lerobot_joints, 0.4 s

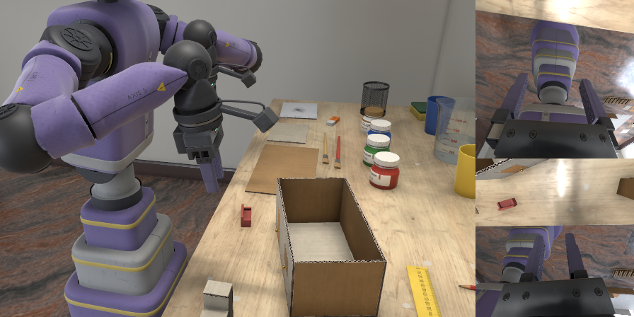R joints 57 73 -39 123 86 -98 42, 324 -238 938, 14 10 -99, 7 -99 -9, 27. L joints 76 20 -69 135 85 -113 110, 226 21 922, 0 0 -100, 0 -100 0, 68. Torso joints 310. Camera 493 -774 1246, -21 87 -44, 97 23 -2
{"right_j1.pos": 57.4, "right_j2.pos": 72.5, "right_j3.pos": -38.8, "right_j4.pos": 123.3, "right_j5.pos": 86.1, "right_j6.pos": -97.6, "right_j7.pos": 41.6, "right_grip.pos": 40, "left_j1.pos": 75.7, "left_j2.pos": 20.4, "left_j3.pos": -68.9, "left_j4.pos": 135.4, "left_j5.pos": 85.3, "left_j6.pos": -113.2, "left_j7.pos": 110.4, "left_grip.pos": 100, "t1.pos": 309.8}

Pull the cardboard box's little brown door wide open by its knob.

{"right_j1.pos": 43.0, "right_j2.pos": 70.5, "right_j3.pos": -44.7, "right_j4.pos": 123.2, "right_j5.pos": 70.5, "right_j6.pos": -65.3, "right_j7.pos": 38.3, "right_grip.pos": 26, "left_j1.pos": 75.7, "left_j2.pos": 20.4, "left_j3.pos": -68.9, "left_j4.pos": 135.4, "left_j5.pos": 85.3, "left_j6.pos": -113.2, "left_j7.pos": 110.3, "left_grip.pos": 100, "t1.pos": 309.6}
